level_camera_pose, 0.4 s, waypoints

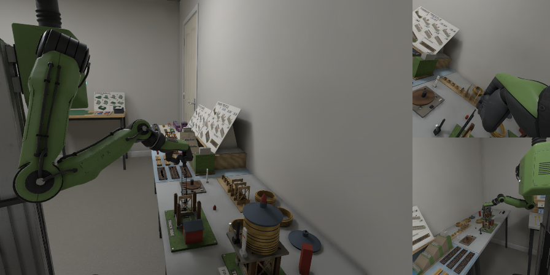R -74 319 789, 27 94 21, 87 -33 36, 0, tips 21 44 80, 17 48 125, 6 44 74, -10 40 66. Base. Camera 524, 1 26 97, 100 -3 0
R481580447527594521587467536000t500500500i500500500m500500500r500500500 B500500500

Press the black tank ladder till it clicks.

R482582447527594521587467536000t499500500i499501500
